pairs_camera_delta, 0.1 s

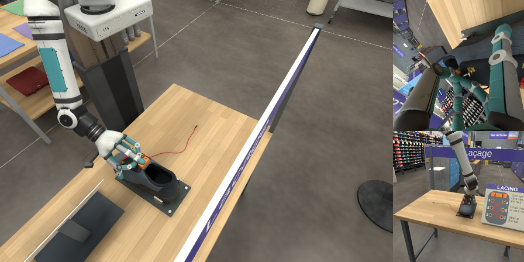R -206 111 758, 73 64 25, 37 -67 64, 1, tips 0 -8 134, 100 -32 140, 7 7 135, -6 6 134, -100 -33 140. Base. Camera 849, 0 -61 -80

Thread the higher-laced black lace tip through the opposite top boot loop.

position x=-1 y=+0 z=+1 rotation rx=+0.9 ry=+2.1 rz=+0.0 grip=-1 thumb thumb_x=+0 thumb_y=+4 thumb_z=-3 index index_x=+4 index_y=-1 index_z=-3 middle middle_x=-5 middle_y=-5 middle_z=-4 ring ring_x=+4 ring_y=-3 ring_z=-3 little little_x=+0 little_y=+0 little_z=+0 | base forward=+0 left=+0 turn_left=+0.0
